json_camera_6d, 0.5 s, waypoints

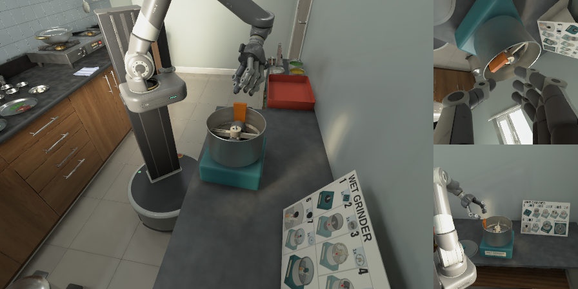R 102 -225 854, -30 95 -5, 54 12 -83, 34, tips 0 -32 176, 30 25 178, 0 25 178, -30 25 178. Base. Camera 727, -3 -75 -66
{"arm": {"position": [0.102, -0.225, 0.854], "rotation": [0.785, 0.273, 0.556, 0.544, 0.124, -0.830], "gripper": 0.034, "thumb": [0.000, -0.032, 0.176], "index": [0.030, 0.025, 0.178], "middle": [0.000, 0.025, 0.178], "ring": [-0.030, 0.025, 0.178]}, "base": [0.000, 0.000, 0.000]}

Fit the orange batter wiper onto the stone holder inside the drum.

{"arm": {"position": [0.101, -0.223, 0.845], "rotation": [0.890, 0.226, 0.397, 0.351, 0.220, -0.910], "gripper": 0.022, "thumb": [0.000, -0.023, 0.173], "index": [0.030, 0.020, 0.177], "middle": [0.000, 0.021, 0.176], "ring": [-0.030, 0.020, 0.177]}, "base": [0.000, 0.000, 0.000]}
